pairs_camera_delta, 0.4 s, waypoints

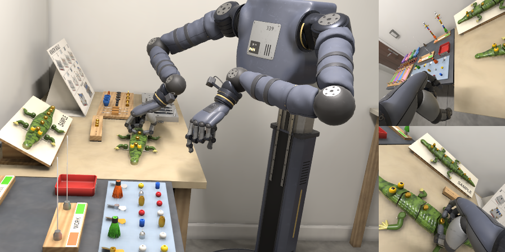R -177 33 1552, -14 95 29, -99 -12 -11, 10, tips 18 30 106, 18 65 108, 7 44 68, -10 42 59, -21 40 54. L 32 60 1262, -9 95 29, 80 -11 58, 34, tips 15 -13 124, 15 -80 125, 6 -43 74, -10 -41 66, -21 -39 60. Base. Camera 527, 9 -95 -29

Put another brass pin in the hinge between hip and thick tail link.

R: position x=-3 y=-18 z=-3 rotation rx=-0.3 ry=+0.2 rz=-0.9 grip=+3 thumb thumb_x=-1 thumb_y=-2 thumb_z=+0 index index_x=+0 index_y=+0 index_z=+0 middle middle_x=+0 middle_y=+0 middle_z=+5 ring ring_x=+0 ring_y=-1 ring_z=+5 little little_x=+0 little_y=+0 little_z=+4 | L: position x=+0 y=+0 z=+0 thumb thumb_x=+0 thumb_y=+0 thumb_z=+0 index index_x=+0 index_y=+0 index_z=+0 middle middle_x=+0 middle_y=-1 middle_z=-1 ring ring_x=+0 ring_y=+0 ring_z=-1 little little_x=+0 little_y=+0 little_z=+0
